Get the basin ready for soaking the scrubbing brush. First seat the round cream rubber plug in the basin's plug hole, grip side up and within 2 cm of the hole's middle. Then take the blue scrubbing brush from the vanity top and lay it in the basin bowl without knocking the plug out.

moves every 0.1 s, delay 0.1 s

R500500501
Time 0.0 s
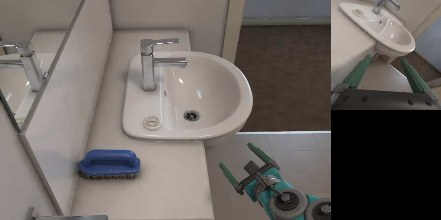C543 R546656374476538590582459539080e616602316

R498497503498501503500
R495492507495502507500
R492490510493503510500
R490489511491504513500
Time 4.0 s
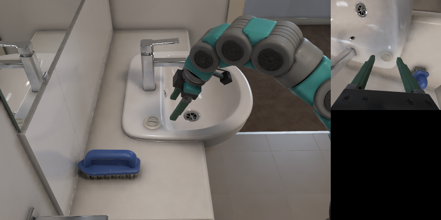C543 R504642405467592522494521402058e579591359

R487504508490513502500
R487504508491512502500
R489507506492511501497
R491507505494509501500
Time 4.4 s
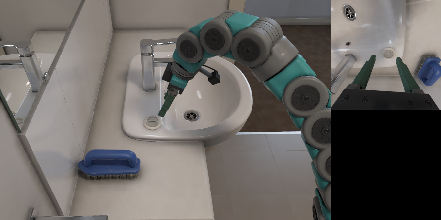C543 R498644409468594513475505403055e568594364

R496506503496505501500
R499503501
hold
hold
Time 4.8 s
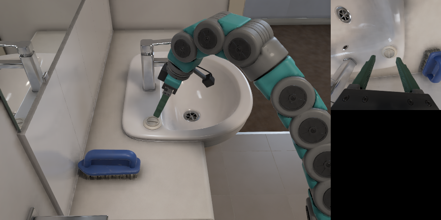C543 R495646410467594511468500405055e564597367

hold
hold
R502499500
R502498500
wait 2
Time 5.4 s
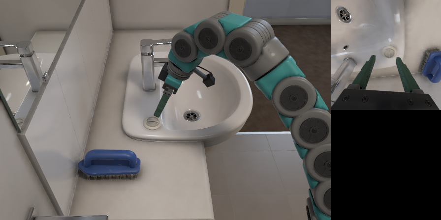C543 R496646410467594511468500405055e564597366

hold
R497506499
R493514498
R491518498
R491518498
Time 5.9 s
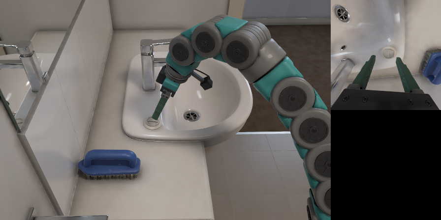C543 R494649410467594511468500405055e564598367

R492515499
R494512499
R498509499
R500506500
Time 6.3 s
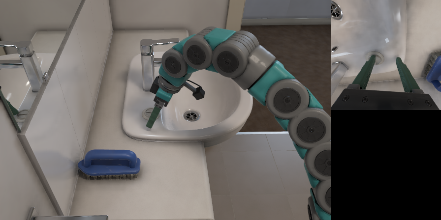C543 R490657409468594511468500405055e562600368

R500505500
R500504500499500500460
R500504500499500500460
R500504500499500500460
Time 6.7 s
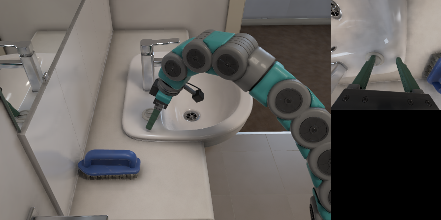C543 R489657409467594512469501405055e563600368

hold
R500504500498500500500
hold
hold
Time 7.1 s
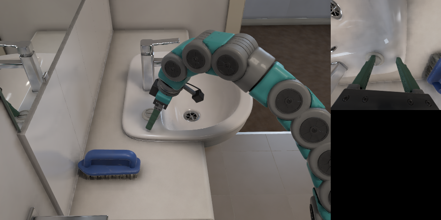C543 R489657409467594513468502405054e563600368

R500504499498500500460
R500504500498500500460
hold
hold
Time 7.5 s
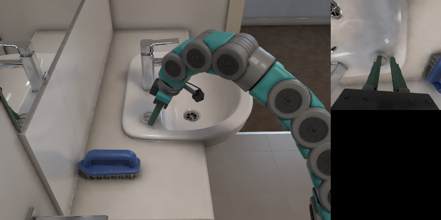C543 R489657409467594512469501405018e563600368

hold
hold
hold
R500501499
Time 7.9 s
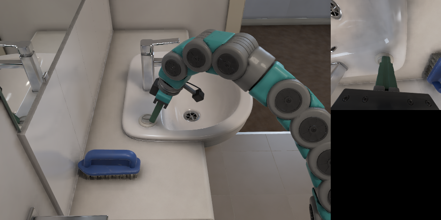C543 R489657409467594512469501405000e563600368

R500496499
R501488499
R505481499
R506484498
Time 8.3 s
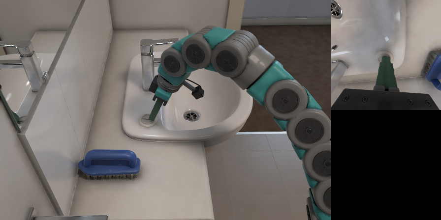C543 R490654409467594511468500405000e562600367

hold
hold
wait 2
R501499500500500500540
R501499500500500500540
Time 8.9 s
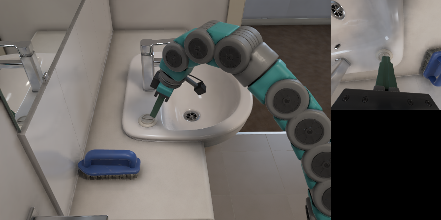C543 R490651408467594511469500405000e561598367

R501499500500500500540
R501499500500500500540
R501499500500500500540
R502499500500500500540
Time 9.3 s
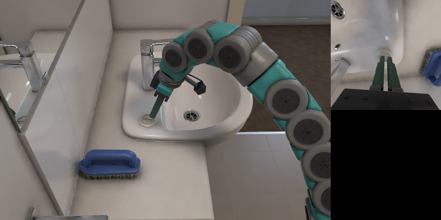C543 R490651408468594511469500405011e561598367

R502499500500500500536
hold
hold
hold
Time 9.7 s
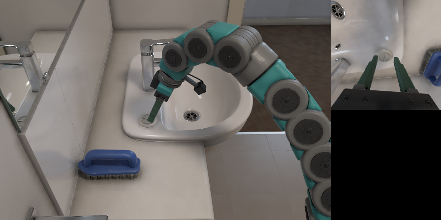C543 R490651408468594511468500405047e561598367

hold
hold
R498502502
R492507505
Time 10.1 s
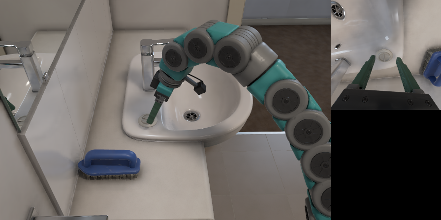C543 R490651409468594511468500405056e561598367

R490511507
R491512506
R494511504
R497509502
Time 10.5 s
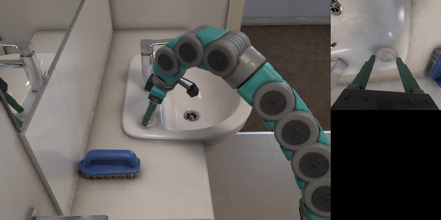C543 R486656411468594511469500405056e557601368

R499505501
hold
hold
R501500500500500501496
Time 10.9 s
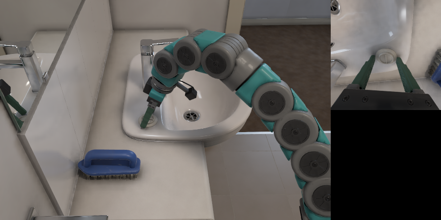C543 R485658412468594511469500405056e556602369

hold
hold
R501500500500500500496
hold
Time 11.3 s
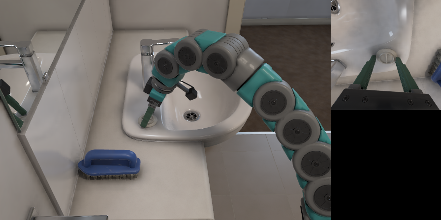C543 R485658412467594511469500405049e557602369

R501500500500500500496
hold
R501500500500500500496
hold
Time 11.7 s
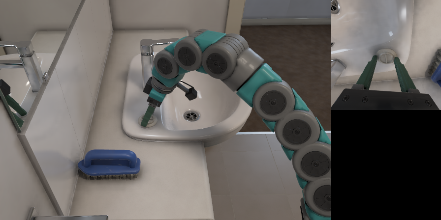C543 R485658412467594511469500405045e557602369

R501500501500500500496
hold
R501500500500500500496
hold
R502500500500500500496
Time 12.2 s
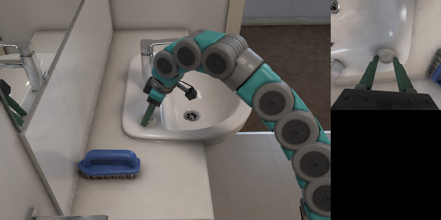C543 R485658412467594511469500405039e557602369

R502500501500500500505
hold
hold
R502495501
R502489501
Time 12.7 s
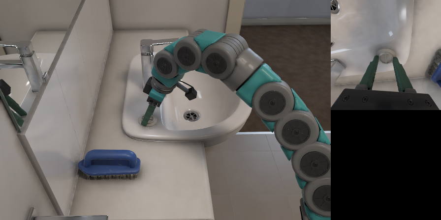C543 R485658412468594511469500405037e557602369

R503483499
R505482498
R504489498
R502496500500500500505
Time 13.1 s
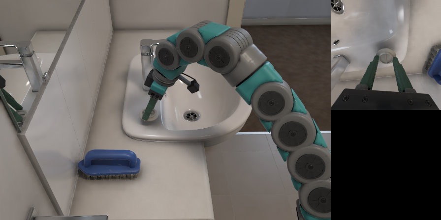C543 R487652411467594511469500405037e556601368

hold
hold
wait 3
R512498507500502501500
R525497516501504501500
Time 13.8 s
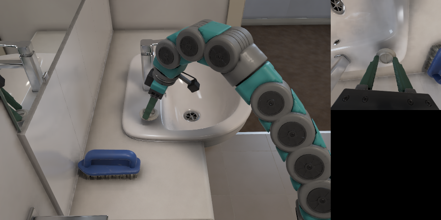C543 R487651411467594511469500405037e555601368

R534499523502507502500
R536504526502511502500
R535508528502515502500
R533514528501517502500e529505510
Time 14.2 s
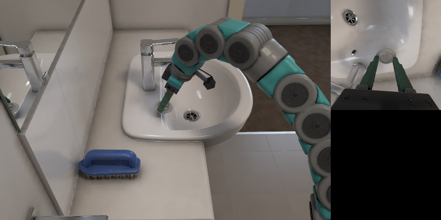C543 R500652421466593517458502409037e569598371

R529515528501517502500
R525519526500517502500
R522521527500517501500
R521525525500517501500
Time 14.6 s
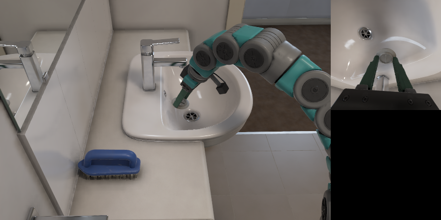C543 R512660433469591527436501424037e580601375

R518528525499517501500
R516531523498516500500
R513534522498515499500
R510533520498513498500
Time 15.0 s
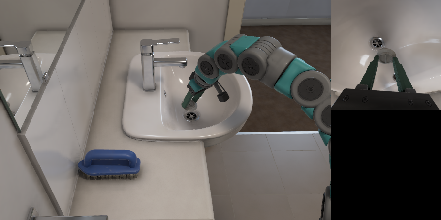C543 R520673444477592532418499443037e581605380

R507530515498509498500
R505526511499506499500
R503522507499503499500
R502519504
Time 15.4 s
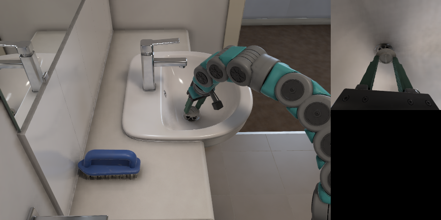C543 R523687452484593532410500456037e577611386

R501514502
R501508500
R501503499
hold
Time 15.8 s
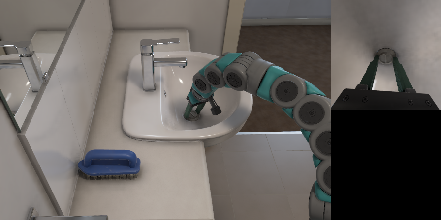C543 R524694453485594531410500456037e576614388

hold
R501501499499500500513
hold
hold
hold
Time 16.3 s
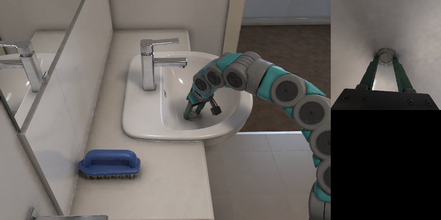C543 R524694453485594531410500456037e576614389

hold
hold
hold
hold
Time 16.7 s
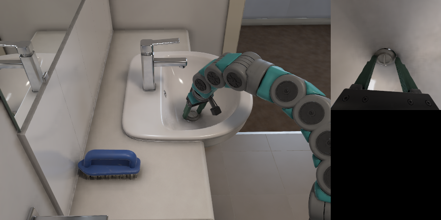C543 R523694453485594531410500456049e576614389

R501489497
R499476492500500500500
R496467485501499501500
R492463478501497501500
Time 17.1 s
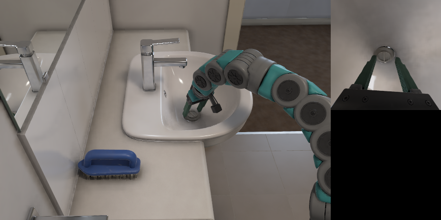C543 R523689451485594531410500456050e576612387

R488460472501493501500
R487460468500489501500
R484461466500487501500
R482464465501485501500e502487484
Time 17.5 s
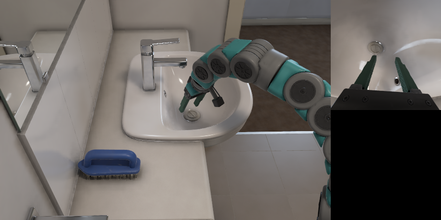C543 R518672439480593531415499447050e578603377

R481467463501483501500
R480468463500482501500
R479471462500482500500
R477473462501482500503
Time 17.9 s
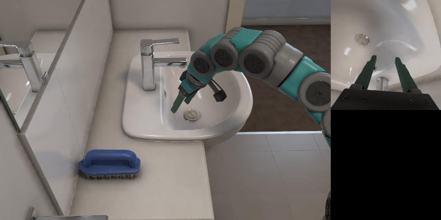C543 R510657423472592526431499428050e579597370

R477475462501482500500
R476478462500482500506
R474479461500482500500
R473481459500482500507
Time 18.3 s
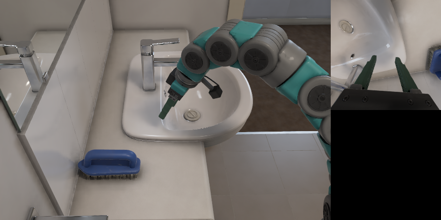C543 R500647408467592519450500413050e573594363

R472484458500482500500
R470486459500484501500
R469492459500486500500
R469494460500487501500
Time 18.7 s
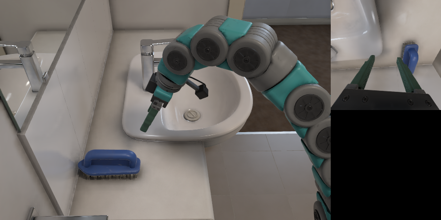C543 R485639388462592509479501402059e563592355

R471498464499490501500
R474503470499493500500
R479507478
R486508486
